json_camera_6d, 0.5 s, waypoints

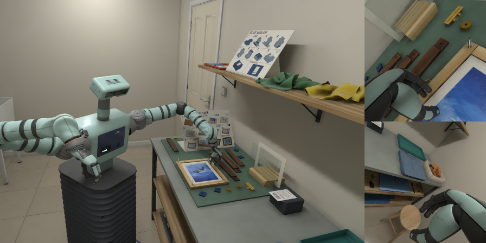R -321 199 849, -5 94 33, 86 21 -47, 33, tips 13 17 105, 20 62 105, 6 62 105. L 195 263 1516, -38 90 20, -88 -28 -39, 27, tips 13 -20 105, 20 -59 105, 5 -59 105. Base. Camera 1635, 5 -94 -33
{"right": {"position": [-0.321, 0.199, 0.849], "rotation": [0.515, -0.254, 0.819, 0.855, 0.211, -0.473], "gripper": 0.033, "thumb": [0.013, 0.017, 0.105], "index": [0.020, 0.062, 0.105], "middle": [0.006, 0.062, 0.105]}, "left": {"position": [0.195, 0.263, 1.516], "rotation": [0.295, 0.326, -0.898, -0.877, -0.281, -0.390], "gripper": 0.027, "thumb": [0.013, -0.020, 0.105], "index": [0.020, -0.059, 0.105], "middle": [0.005, -0.059, 0.105]}, "base": [0.000, 0.000, 0.000]}

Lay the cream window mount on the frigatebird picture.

{"right": {"position": [-0.321, 0.199, 0.849], "rotation": [0.515, -0.253, 0.819, 0.855, 0.210, -0.473], "gripper": 0.033, "thumb": [0.013, 0.017, 0.104], "index": [0.020, 0.062, 0.105], "middle": [0.006, 0.061, 0.105]}, "left": {"position": [0.227, 0.198, 1.540], "rotation": [0.365, 0.340, -0.867, -0.886, -0.160, -0.436], "gripper": 0.024, "thumb": [0.013, -0.021, 0.105], "index": [0.020, -0.057, 0.105], "middle": [0.005, -0.058, 0.105]}, "base": [0.000, 0.000, 0.000]}
